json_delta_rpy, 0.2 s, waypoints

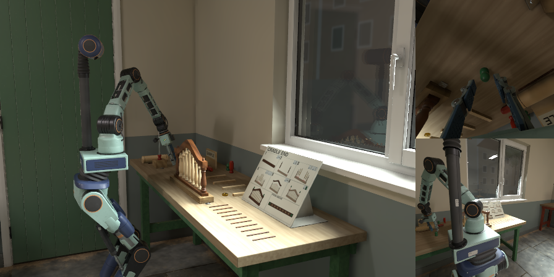R 461 253 85, 29 -18 -94, 49 87 -1, 46. Base. Camera -250 -2065 592, 37 92 -15, 93 -38 0

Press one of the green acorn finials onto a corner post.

{"arm": {"position": {"x": 4.7, "y": -2.6, "z": -14.0}}, "base": {"forward": -0.1, "left": -0.2, "turn_left": 0.0}}
